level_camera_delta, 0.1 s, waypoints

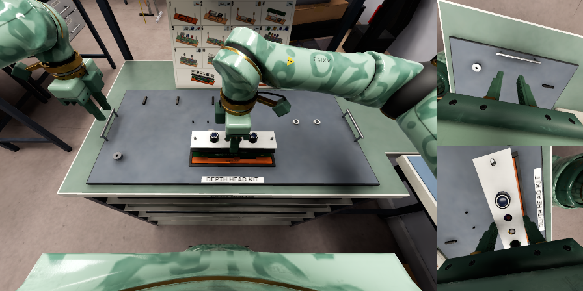R 38 361 247, 1 100 0, -1 0 -100, 51. L -320 344 327, -1 100 -1, 2 1 100, 29. Base. Head 0 58. Camera 453, 0 85 53, 100 0 0

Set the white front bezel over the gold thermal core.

R500499501500500501510 L500500500501500498500 B499500500 E500499
